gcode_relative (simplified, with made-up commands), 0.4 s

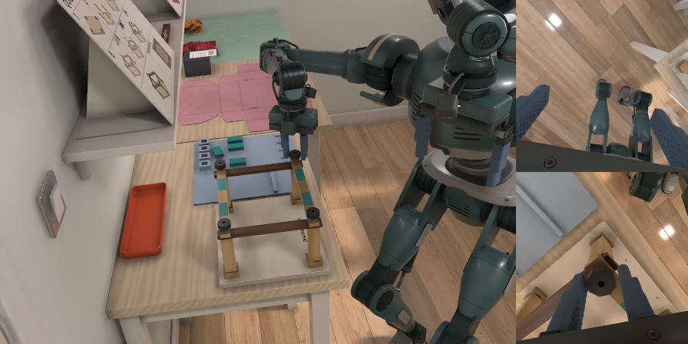R 334 -272 164, 0 0 -100, -47 88 0, 35. L 450 214 398, 0 0 -100, 0 -100 0, 110. Base. Camera 1086 547 840, -51 -66 -55, -76 65 -8

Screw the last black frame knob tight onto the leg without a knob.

T1 G91 G1 X0.0 Y0.0 Z0.0 A0.0 B0.0 C-0.3 S0.0
